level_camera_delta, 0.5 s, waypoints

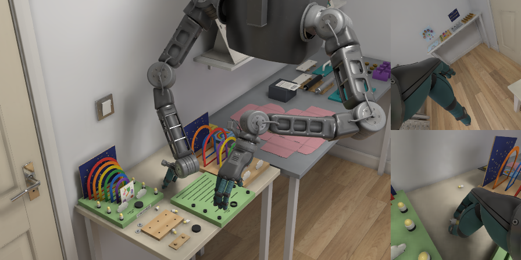R -158 1230 1691, -50 87 5, 9 0 100, 12, tips 15 28 124, 15 67 126, 6 44 74, -10 40 66. L 75 910 1197, 0 100 0, 61 0 79, 96, tips 15 12 123, 21 -106 124, 4 -106 125, -13 -107 122. Base. Camera 1244, -1 50 87, 100 3 0

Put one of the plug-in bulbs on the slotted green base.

R500500501500500500488t500508501i501490500m500500500r500500501 L500500500
